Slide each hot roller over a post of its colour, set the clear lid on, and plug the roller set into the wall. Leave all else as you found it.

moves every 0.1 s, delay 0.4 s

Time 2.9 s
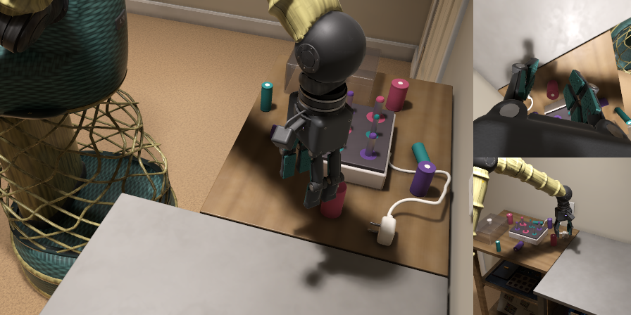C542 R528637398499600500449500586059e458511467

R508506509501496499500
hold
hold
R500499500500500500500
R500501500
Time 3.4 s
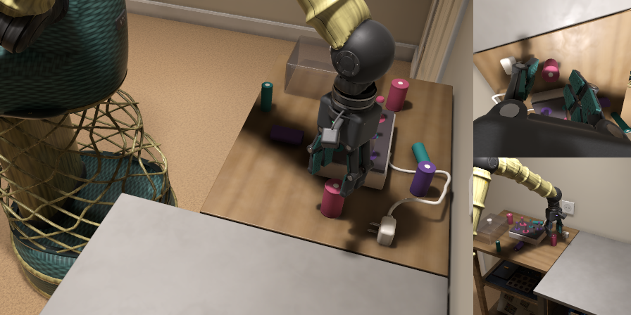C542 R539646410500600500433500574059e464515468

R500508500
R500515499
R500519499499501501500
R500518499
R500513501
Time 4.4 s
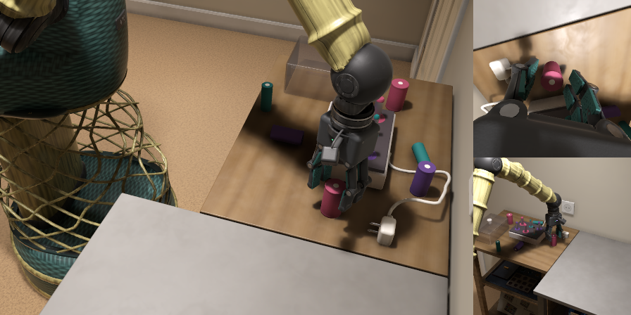C542 R540655410499600500433500575059e468519466

hold
hold
R500499501
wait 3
R500499500500500500470
hold
hold
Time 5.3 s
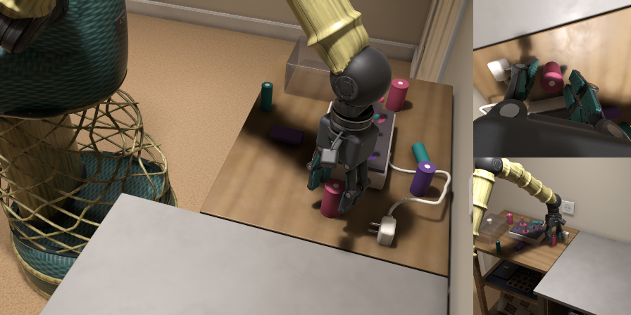C542 R540656410499600499433500574059e468519466

R500500501
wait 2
R500494500e499498504
R500483501500499500504e494493507
R501469506e488487511
R502460512500498500500e484484516
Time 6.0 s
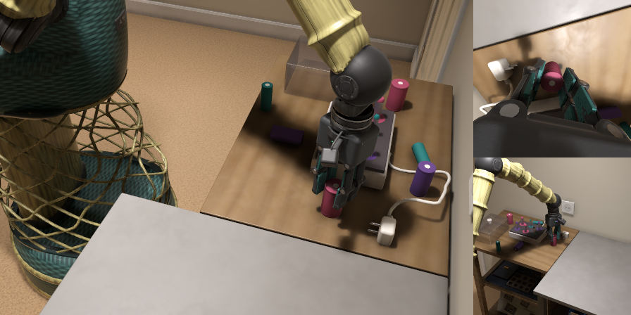C542 R540655410499600499433500575036e468519466

R505458520500497500500e483483521
R507462529500495500500e485485524
R508468535500494500500e487487526
R509474541500493501500e489490526
R510480545501492501500e491493525
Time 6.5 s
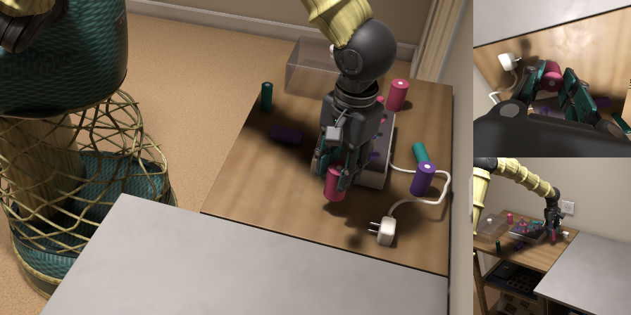C542 R541641413500600499431501573036e462512474

R511485546501492500500
R511490545500492500500
R510495543500493500500
R508503535501494500500e501500516
R505511523501496500500
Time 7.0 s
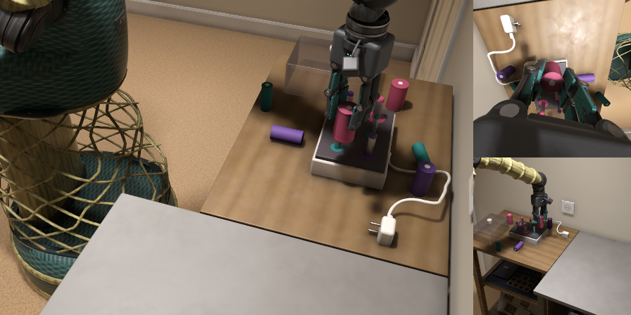C542 R545626435499600499423500563036e456507488

R503513512501498500500
R501509505
R500504501
hold
hold
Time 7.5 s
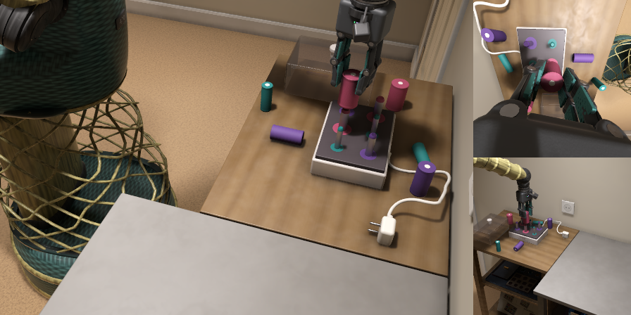C542 R550627453499600499416500555036e456508496

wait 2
R500501500
R499504499
R499507500
R500509500
R500513500
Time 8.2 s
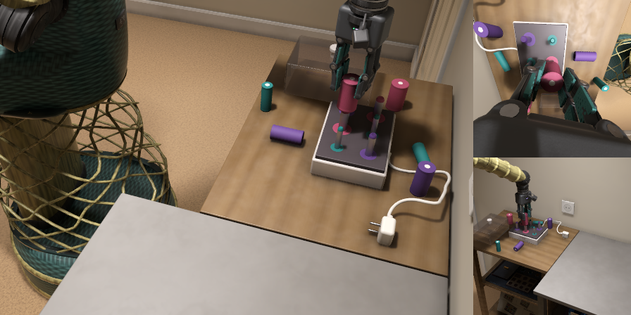C542 R550629454500600500416500554036e457508495

R500517500
R500519500
R500518501
R500514501500500499500
R499510500e504504500
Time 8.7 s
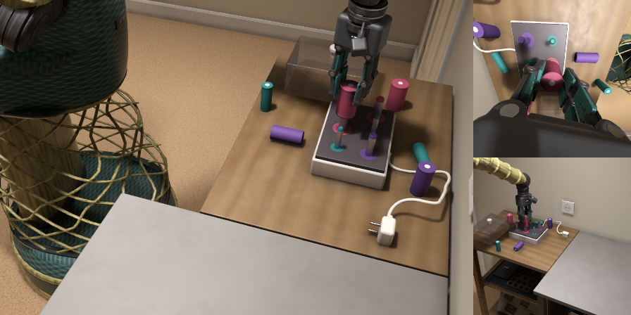C542 R550635454500600500416500554036e460510494

hold
hold
R500500500
hold
R500500500500500500514
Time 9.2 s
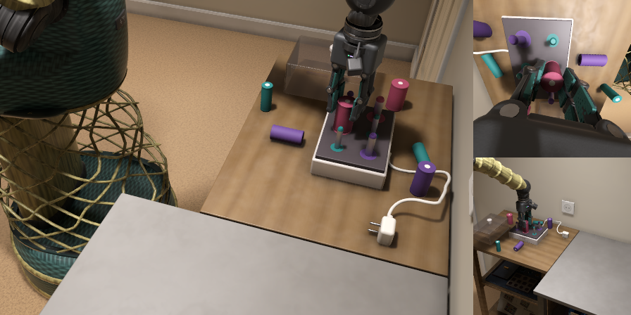C542 R550643454500600500416500554036e462512493

hold
hold
hold
R500498501
R499488501
R497479502500499500500
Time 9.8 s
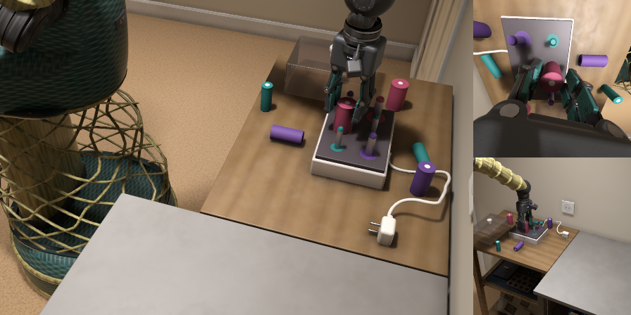C542 R550643454500600500416500554050e463512493

R490477508500496500500
R483480517500492500500
R474487524500489500500e474483512
R467495530500486501500e471483512
R464501532500485501500e471485509
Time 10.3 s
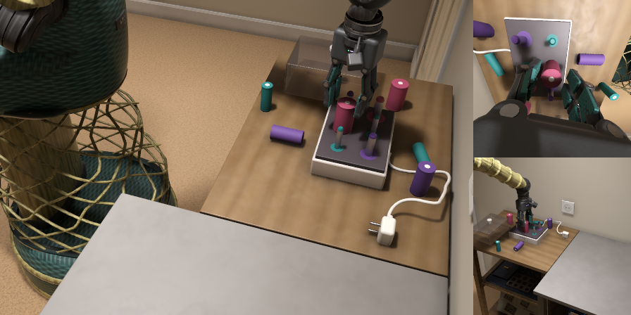C542 R549637454500600500415500553050e457509494

R464506532501485500500e473486507
R464509533501485500500e475488505
R465511532500485501500e478490503
R467515529500486501500e484493502
R472518526501488501500e490495501
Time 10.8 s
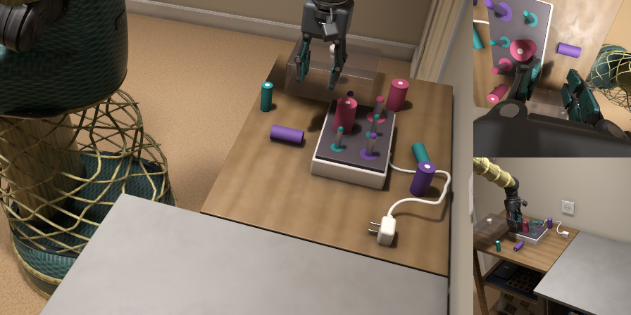C542 R532633469500600499405501531050e442500500

R481519518501492500500
R490517509501496500500
R496510503
hold
hold
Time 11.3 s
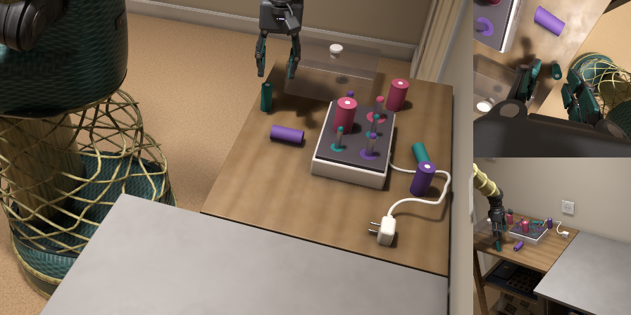C542 R515642485500600499400500506050e434496502

R500500501
hold
R500500500
R500504500
R500512500499500500500
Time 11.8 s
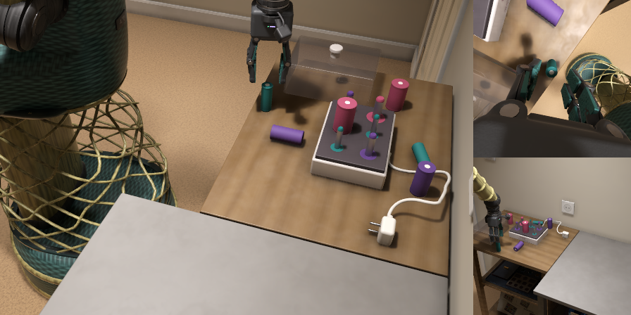C542 R513645486500600500400500504050e436497501

R501519500
R501521501
R500518500500501500500
R500513500
R500507500500500500500
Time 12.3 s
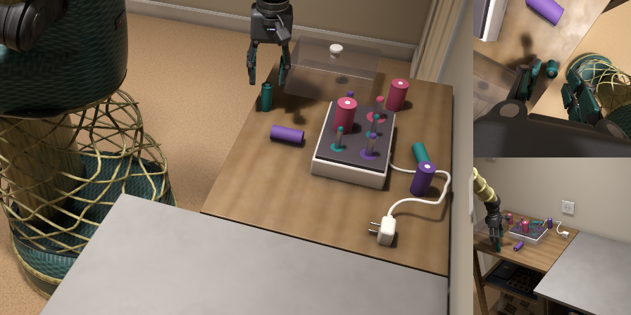C542 R513649486500600499400500504050e440499501

hold
hold
hold
hold
R500500501500500500466
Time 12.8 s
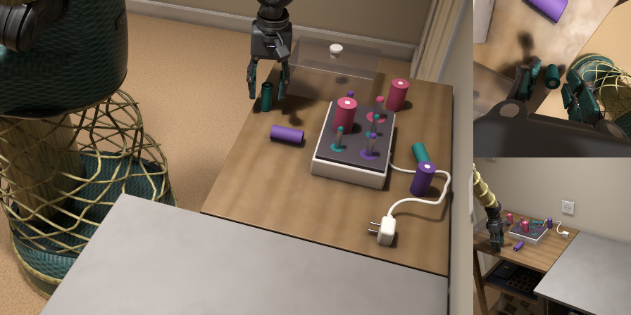C542 R513656486500600500400500505050e445501499

hold
R500500500
hold
hold
hold
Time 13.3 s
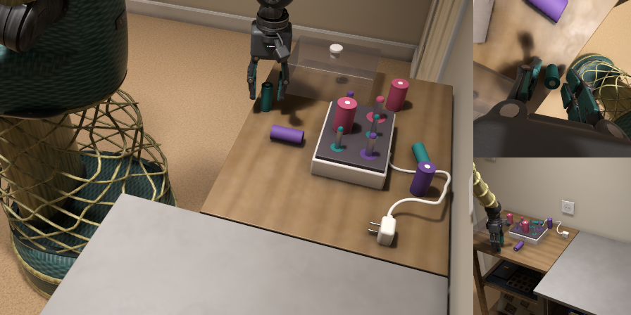C542 R513656486500600500400500505029e445501499

R500493500e495498506
R501480499
R506466496500502500500
R513458490500504500500
R522458484500507500500e487494502
R531463478500509500500e499500502
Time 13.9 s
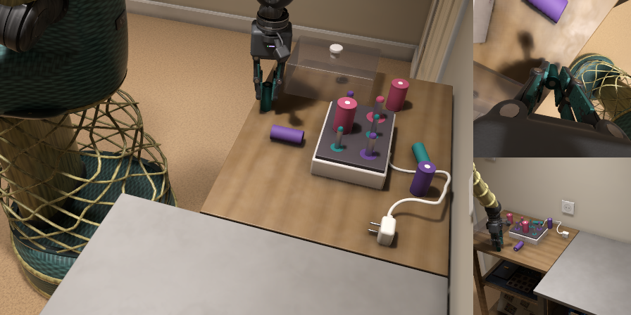C542 R513654486499600500400500505021e442500501

R536469474500510500500e510505499
R539475472500511500500
R541480470500512500500
R542484469499513500500
R543486469499513500500e530516493
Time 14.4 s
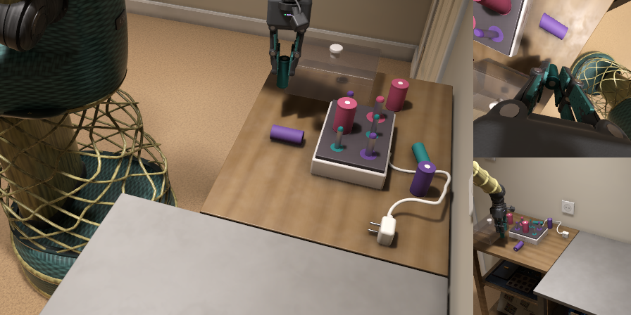C542 R525633478500600500401500517021e437498501

R544489469500513499500e531518492
R542495470500512499500
R538503471499511499500
R530512478499509499500
R519520487500506499500
